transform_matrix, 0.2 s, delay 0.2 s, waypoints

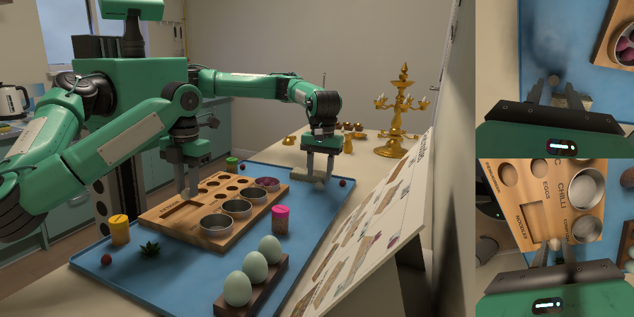R 464 -256 103, 0 0 -100, 100 -1 0, 27. L 669 100 58, 0 0 -100, -100 1 0, 45. Camera 909 -772 401, -49 81 -32, 86 51 -1
right matrix: 0.009 1.000 -0.001 0.464 1.000 -0.009 -0.003 -0.256 -0.003 0.000 -1.000 0.103; gripper: 0.027
left matrix: -0.006 -1.000 -0.001 0.669 -1.000 0.006 0.000 0.100 0.000 0.001 -1.000 0.058; gripper: 0.045

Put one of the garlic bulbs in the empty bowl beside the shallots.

right matrix: -0.001 1.000 -0.007 0.510 1.000 0.001 0.004 -0.169 0.004 -0.007 -1.000 0.104; gripper: 0.023
left matrix: -0.001 -1.000 0.004 0.670 -1.000 0.001 0.004 0.101 -0.004 -0.004 -1.000 0.057
